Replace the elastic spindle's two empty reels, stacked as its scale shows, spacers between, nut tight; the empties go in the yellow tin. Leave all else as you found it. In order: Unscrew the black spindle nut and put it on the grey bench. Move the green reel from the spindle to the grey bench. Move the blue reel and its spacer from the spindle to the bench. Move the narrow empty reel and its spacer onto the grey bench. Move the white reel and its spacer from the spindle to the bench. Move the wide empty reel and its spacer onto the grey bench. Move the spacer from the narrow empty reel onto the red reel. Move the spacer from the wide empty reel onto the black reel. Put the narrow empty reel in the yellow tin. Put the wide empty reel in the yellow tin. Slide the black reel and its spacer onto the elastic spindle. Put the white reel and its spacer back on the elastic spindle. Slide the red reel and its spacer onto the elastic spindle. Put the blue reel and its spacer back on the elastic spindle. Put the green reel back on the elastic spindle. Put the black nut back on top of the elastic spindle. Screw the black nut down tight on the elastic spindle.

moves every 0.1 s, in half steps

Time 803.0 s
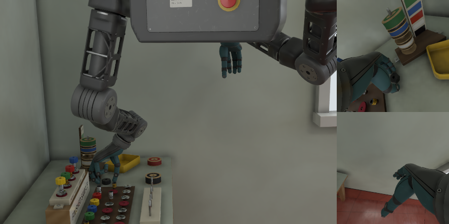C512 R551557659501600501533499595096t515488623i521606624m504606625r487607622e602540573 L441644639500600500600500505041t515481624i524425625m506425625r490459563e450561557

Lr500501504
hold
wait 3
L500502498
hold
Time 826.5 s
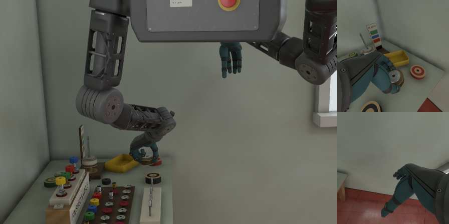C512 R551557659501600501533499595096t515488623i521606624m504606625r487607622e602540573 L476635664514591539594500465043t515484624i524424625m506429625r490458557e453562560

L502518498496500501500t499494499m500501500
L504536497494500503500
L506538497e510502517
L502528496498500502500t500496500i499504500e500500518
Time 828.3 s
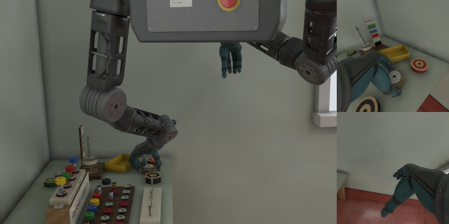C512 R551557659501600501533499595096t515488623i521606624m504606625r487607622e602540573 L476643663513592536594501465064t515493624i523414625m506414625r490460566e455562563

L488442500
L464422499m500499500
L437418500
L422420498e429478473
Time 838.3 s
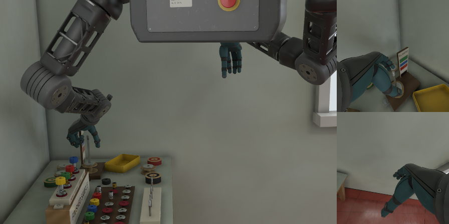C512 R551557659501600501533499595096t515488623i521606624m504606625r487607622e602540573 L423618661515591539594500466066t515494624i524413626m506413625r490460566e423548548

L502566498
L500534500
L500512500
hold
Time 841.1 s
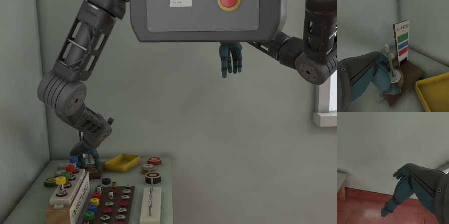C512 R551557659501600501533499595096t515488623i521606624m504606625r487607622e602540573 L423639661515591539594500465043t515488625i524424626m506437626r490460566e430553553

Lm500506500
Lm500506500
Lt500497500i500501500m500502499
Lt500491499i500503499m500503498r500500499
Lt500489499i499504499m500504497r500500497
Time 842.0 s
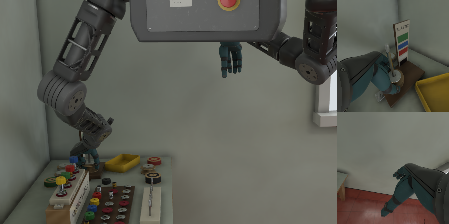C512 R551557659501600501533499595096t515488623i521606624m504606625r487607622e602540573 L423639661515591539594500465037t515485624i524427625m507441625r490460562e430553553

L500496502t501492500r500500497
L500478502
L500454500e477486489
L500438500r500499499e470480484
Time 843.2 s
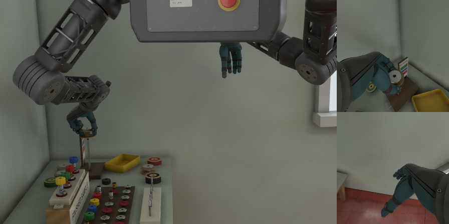C512 R551557659500600501533499595096t515488623i521606624m504606625r487607622e602540573 L423605661515591539594500465037t516486625i524427625m507442625r490458557e417543546

L567476478e516510488
L592514472500500500500e534526488
L597544470e546534490
L586568471e551536493
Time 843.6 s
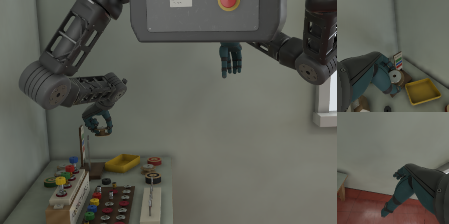C512 R551557659501600501533499595096t515488623i521606624m504606625r487607622e602540573 L439606656514591539594500465037t516486625i524427625m507442625r490458557e423548544

L574584475e553534497
L557598481e550530502
L542604487e547526508
L523590491e537520511
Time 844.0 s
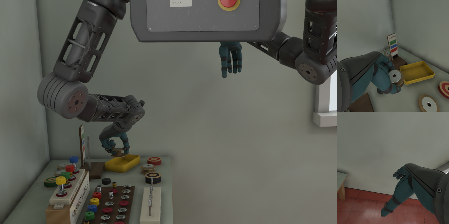C512 R551557659501600501533499595096t515488623i521606624m504606625r487607622e602540573 L451623652514591539594500466037t516486625i524427625m507442625r490458557e434554545

L511566495m499502499r500499500
L502536500
hold
hold
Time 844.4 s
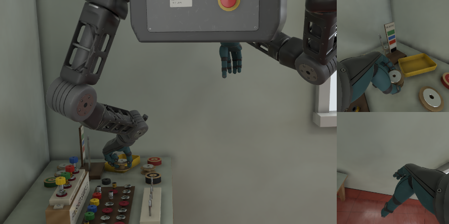C512 R551557659501600501533499595096t515488623i521606624m504606625r487607622e602540573 L453635652514591539594500466037t516485624i524427626m506441625r490457557e438556546

hold
L498520498504502499500
L499540496506502499500
L501544494506500499500
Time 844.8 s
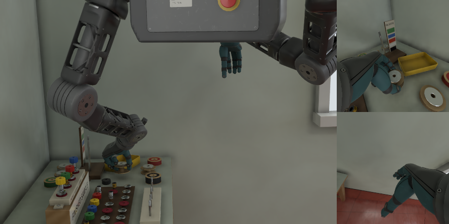C512 R551557659501600501533499595096t515488623i521606624m504606625r487607622e602540573 L453639651515590541594500465037t516485624i524427626m506441625r490457557e439557546

L502530498t500494499m500502500
L500516500t500498500i500501500m500501500
Lt500501500i500499500m500499500
Lt500503500i500497500m500497500
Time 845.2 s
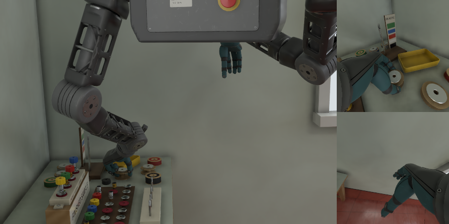C512 R551557659501600501533499595096t515488623i521606624m504606625r487607622e602540573 L453643651515589543594500465038t515486624i524426626m506441625r490457557e441558547

Lt501504500i500495500m500495500
Lt500513500i500486500m500472500r500502504
Lt500509500i500490500r500501505
Lt500502500m500482500r500501506
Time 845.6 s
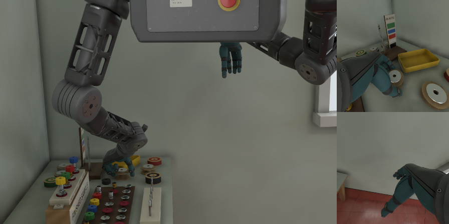C512 R551557659501600501533499595096t515488623i521606624m504606625r487607622e602540573 L453643651515589543594500465066t515497625i524414626m506418626r490459561e441558547

Lt500496500m500496500r500501505
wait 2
Lr500500501
hold
L500496500
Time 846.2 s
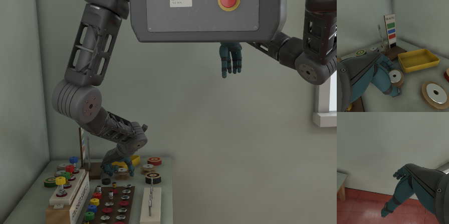C512 R551557659501600501533499595096t515488623i521606624m504606625r487607622e602540573 L453643651515589543594500465065t515493625i524414626m506414626r490460566e441558547

L500478500
L498456500e479490489
L498450500e477488489
L498456502e481490491
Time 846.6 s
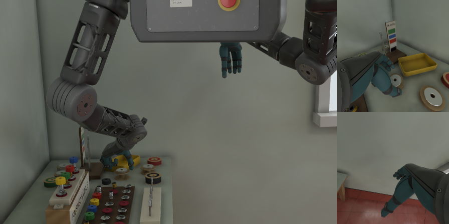C512 R551557659500600501533499595096t515488623i521606624m504606625r487607622e602540573 L453636651515589542594501465065t515493625i524414626m506414626r490460566e438556545

L500474502
L500490500
hold
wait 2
Lt500501500i499497500m500505498
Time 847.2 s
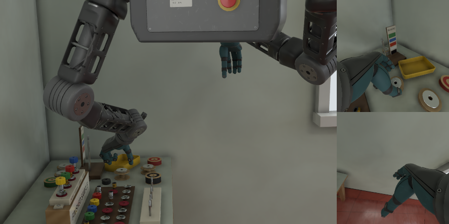C512 R551557659501600501533499595096t515488623i521606624m504606625r487607622e602540573 L453632651515589542594500465065t515493625i524414626m506414626r490460566e436555544

Lt499507500i496491500m499519490
Lt500514500i494485500m499538470
Lt500517498i494485498m500535456
Li495491498m501520462
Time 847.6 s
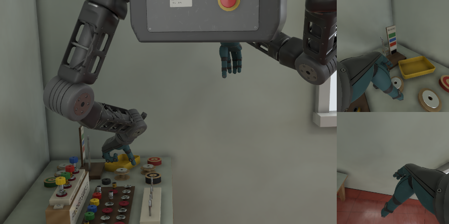C512 R551557659501600501533499595096t515488623i521606624m504606625r487607622e602540573 L453632651515589542594500465067t515506625i518398625m505452595r490460566e436555544

hold
hold
Lt500501500m500500498
hold
L504500502t500487502i500512502
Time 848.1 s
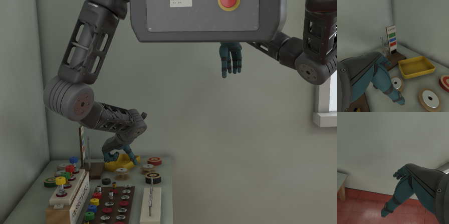C512 R551557659501600501533499595096t515488623i521606624m504606625r487607622e602540573 L453632651515589542594500465072t515512623i516395624m506457574r490460566e436555544

L513500508500502502500t500483500i499517500
L526500515496504503500t500485498i500515497
L534500520489506505500t500490492i500512487
L535502523485510508500t501489485i501511483
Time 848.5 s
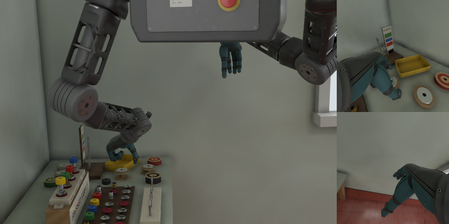C512 R551557659501600501533499595096t515488623i521606624m504606625r487607622e602540573 L457632654515591539593501463043t515494621i515415620m506457574r490460566e439557548

L532504520483514510500t501490486i501509488
L530504518481514510500t500496491i501503494
L528504518481514510500t499499498i500499500
L528504518481514510500t500494498i500504499m500500498r500500498
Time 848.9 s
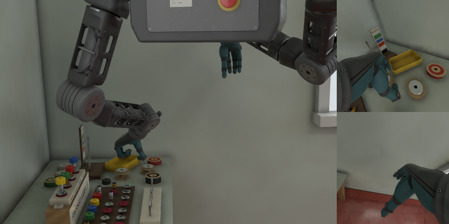C512 R551557659501600501533499595096t515488623i521606624m504606625r487607622e602540573 L464633657511596525589502454030t516485608i516423608m506457574r490460566e442559556

L528504518480514512500t500499500i500501499m501500500r500501500
L528506518480514512500t500498500i500504499m500500499r500500499
L530508520481514510500t500500499i500499500m500500501r500500501
L530510520483514510500t500500499
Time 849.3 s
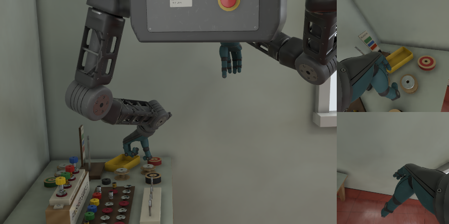C512 R551557659501600501533499595096t515488623i521606624m504606625r487607622e602540573 L469635661505599511584502445026t516482607i516426607m506457573r490460565e446560565

L530514520483512510500e524500547
L530518518485510508500
L523520513491506505500
L515520506
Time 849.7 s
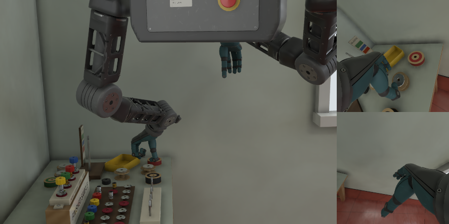C512 R551557659501600501533499595096t515488623i521606624m504606625r487607622e602540573 L475638664500600500579500439027t516482606i516424607m506457574r490460566e452560573

hold
L502502502
hold
hold
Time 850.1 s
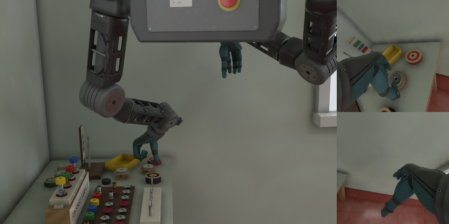C512 R551557659501600501533499595096t515488623i521606624m504606625r487607622e602540573 L475640664500600500579500439027t516482606i516424607m506457574r490460566e453560574

L502518500
L504530501t501495500i501505501
L504524499
Li501505500
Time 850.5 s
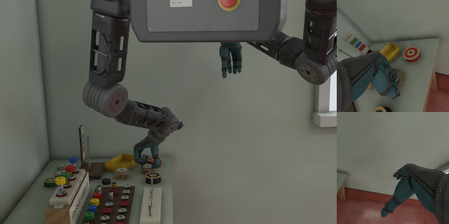C512 R551557659501600501533499595096t515488623i521606624m504606625r487607622e602540573 L476644664500600500579500439021t517479607i517428608m506457574r490460566e455560575

L500500500t500499500i500503500
Lt500501499i500502499m500500499
Lt500498499i500504499m500500497r500500497
hold
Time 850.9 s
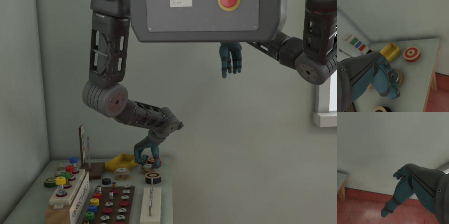C512 R551557659501600501533499595096t515488623i521606624m504606625r487607622e602540573 L476644664500600500579500439021t517479606i517430608m506456572r490460564e455560575

Lt500496499i500504499m500500497r500500497
Lt500496499m500500497r500500497
Lm500500497r500500497
Lm500500497r500500497
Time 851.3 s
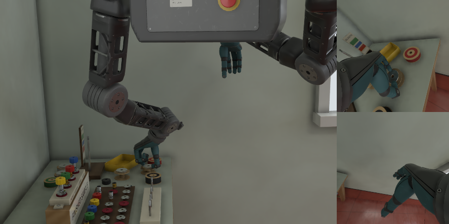C512 R551557659501600501533499595096t515488623i521606624m504606625r487607622e602540573 L476644664500600500579501439021t516479607i517430608m506456569r490460560e455560575

L500500500m500500497r500499497
L500492500
L499482504m500499498
L505474527t501496499i501505499m500499498r500499499
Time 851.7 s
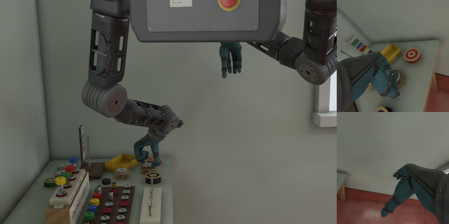C512 R551557659501600501533499595096t515488623i521606624m504606625r487607622e602540573 L476642665500600500579501439020t516478607i517430608m506456566r490459558e454560575

L513474554
L523482584
L528494596
L523504588
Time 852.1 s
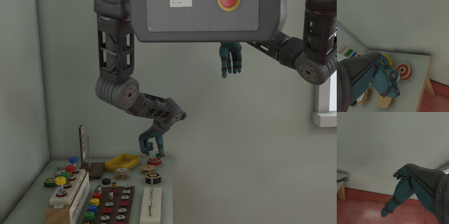C512 R551557659501600501533499595096t515488623i521606624m504606625r487607622e602540573 L480639682500600500579500439020t517478607i517431608m506455564r490458557e462558587

L518508565500502500500
L508506531
L503502510
hold
